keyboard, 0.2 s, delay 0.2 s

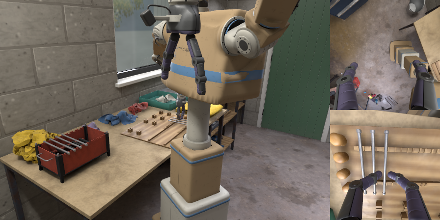R 116 608 1538, 0 100 0, -51 0 -86, 12, tips 0 -15 146, 0 14 146. L 36 112 506, 0 100 0, -47 0 89, 126, tips 0 75 146, 0 -74 147. Base. Camera 672, 0 34 94, 100 -1 0

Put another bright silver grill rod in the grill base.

R> f6
